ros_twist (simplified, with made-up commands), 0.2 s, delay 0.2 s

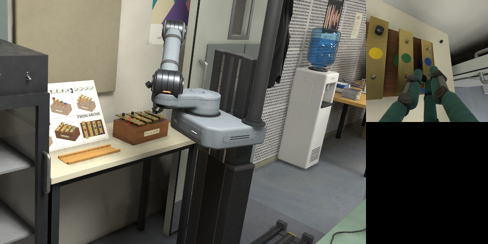R -18 -474 152, -28 -73 -62, -21 -58 79, 17. Base. Camera 944 1162 690, -54 -79 -30, -84 53 12

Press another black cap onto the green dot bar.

twist: {linear: {x: 0.075, y: -0.066, z: 0.001}, angular: {x: 0.01, y: 0.02, z: 0.46}}
gripper: {position: 0.014}
cmd_vel: {linear: {x: 0.000, y: 0.000}, angular: {z: 0.00}}
